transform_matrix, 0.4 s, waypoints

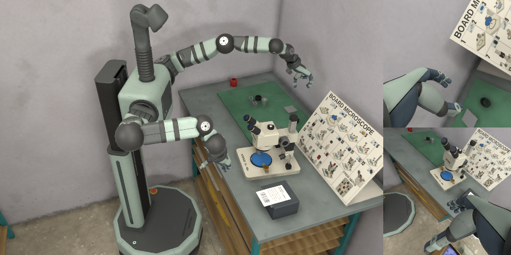R 377 -306 254, -48 5 -88, 71 60 -35, 81, tips 13 -10 103, 18 89 104, 3 90 105, -11 90 102. L 708 312 237, -1 0 -100, -97 -22 1, 47, tips 13 -10 104, 20 -69 106, 5 -69 105, -8 -34 55. Base. Camera 527 -1217 1209, -18 75 -64, 98 20 -4
right matrix: -0.511 0.715 -0.477 0.377 0.796 0.603 0.051 -0.306 0.324 -0.354 -0.877 0.254; gripper: 0.081; thumb: 0.013 -0.010 0.103; index: 0.018 0.089 0.104; middle: 0.003 0.090 0.105; ring: -0.011 0.090 0.102
left matrix: 0.225 -0.974 -0.015 0.708 -0.974 -0.225 -0.001 0.312 -0.003 0.014 -1.000 0.237; gripper: 0.047; thumb: 0.013 -0.010 0.104; index: 0.020 -0.069 0.106; middle: 0.005 -0.069 0.105; ring: -0.008 -0.034 0.055
base: 0.000 0.000 0.000

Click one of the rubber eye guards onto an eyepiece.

right matrix: -0.511 0.714 -0.478 0.379 0.796 0.603 0.050 -0.307 0.324 -0.355 -0.877 0.253; middle: 0.003 0.089 0.105
left matrix: 0.251 -0.968 -0.008 0.715 -0.968 -0.251 0.000 0.316 -0.002 0.008 -1.000 0.071; thumb: 0.013 -0.009 0.104; ring: -0.008 -0.034 0.056
